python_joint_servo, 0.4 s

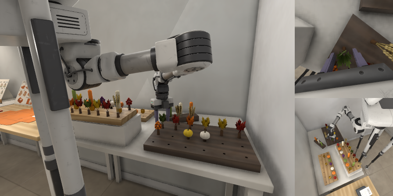R joints 68 99 -103 130 -92 74 -8, 604 -31 81, 0 1 -100, 94 -35 0, 54. Torso joints 677. Base. Camera 49 -531 382, 65 72 -23, 73 -68 -5
arm.servo_j([1.193, 1.722, -1.804, 2.270, -1.603, 1.283, -0.146])
arm.gripper.move(0.054)
torso.move(0.677)
base.move(0.000, 0.000, 0.000)

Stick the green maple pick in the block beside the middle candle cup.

arm.gripper.move(0.035)
